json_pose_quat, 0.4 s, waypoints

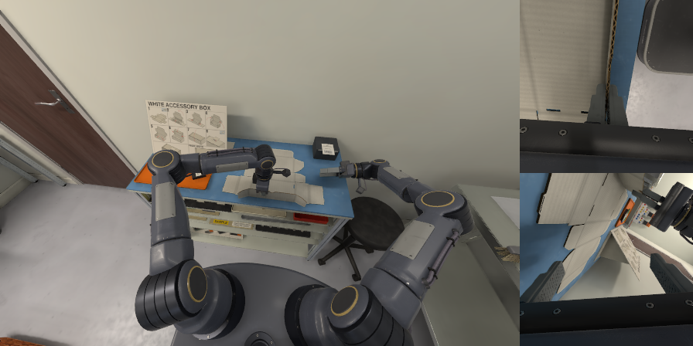R 591 -205 89, 1 96 -27, -53 24 81, 110. L 473 53 50, 0 0 -100, -100 1 0, 2. Base. Head 8 50. Camera 50 10 703, 63 9 -77, 14 -99 0
{"right": {"position": [0.591, -0.205, 0.089], "rotation": [0.170, -0.219, 0.768, 0.578], "gripper": 0.110}, "left": {"position": [0.473, 0.053, 0.050], "rotation": [0.001, 0.703, -0.711, 0.000], "gripper": 0.002}, "base": [0.000, 0.000, 0.000], "head": [0.139, 0.880]}

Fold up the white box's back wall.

{"right": {"position": [0.591, -0.199, 0.071]}, "left": {"position": [0.474, 0.038, 0.091], "rotation": [0.020, 0.701, -0.713, -0.021], "gripper": 0.001}}
